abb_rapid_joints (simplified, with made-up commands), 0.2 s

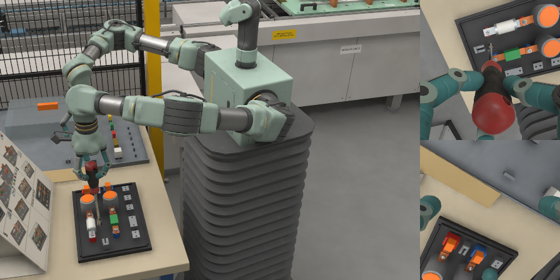R joints 101 49 -102 103 -116 102 31, 497 -274 1029, 0 0 -100, -98 18 0, 104, tips 0 -60 147, 51 30 147, -52 30 147. L joints 116 18 -113 79 -94 98 -62, 557 92 1128, 0 0 -100, 7 -100 0, 24, tips 0 22 144, 20 -4 144, -12 -13 143. Torso joints 423. Base. Camera 777 1275 2027, -37 -75 -56, -90 43 3
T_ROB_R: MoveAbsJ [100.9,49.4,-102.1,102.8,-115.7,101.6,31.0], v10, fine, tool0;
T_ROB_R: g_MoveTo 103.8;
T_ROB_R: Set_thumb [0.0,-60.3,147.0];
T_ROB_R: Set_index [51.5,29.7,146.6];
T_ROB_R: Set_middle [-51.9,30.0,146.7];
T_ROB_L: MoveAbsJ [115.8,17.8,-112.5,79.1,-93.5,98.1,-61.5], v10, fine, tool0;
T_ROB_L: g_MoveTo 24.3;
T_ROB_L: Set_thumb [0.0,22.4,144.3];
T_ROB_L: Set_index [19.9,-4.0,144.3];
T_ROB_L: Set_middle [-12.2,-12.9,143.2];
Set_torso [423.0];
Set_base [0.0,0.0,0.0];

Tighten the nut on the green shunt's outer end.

T_ROB_R: Set_thumb [0.0,-60.5,147.0];
T_ROB_R: Set_index [51.8,29.8,146.6];
T_ROB_R: Set_middle [-51.6,29.5,146.5];
T_ROB_L: MoveAbsJ [115.8,18.9,-111.6,81.8,-94.4,98.5,-21.9], v60, fine, tool0;
T_ROB_L: g_MoveTo 9.4;
T_ROB_L: Set_thumb [-1.0,1.3,133.3];
T_ROB_L: Set_index [3.6,2.9,136.2];
T_ROB_L: Set_middle [2.4,8.8,129.1];
